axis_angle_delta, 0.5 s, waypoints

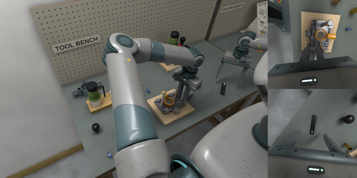R 441 -559 62, -1 0 -100, 82 58 -1, 104. L 442 -204 75, 0 0 -100, 97 22 0, 22. Base. Camera 38 309 761, 61 -34 -71, -49 -87 0

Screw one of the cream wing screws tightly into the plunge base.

right position: 0.0 0.0 0.0
left position: -0.1 0.0 0.0; rotation: 0.01 0.01 -1.00 3.7; gripper: 0.0
base: 0.0 0.0 0.0
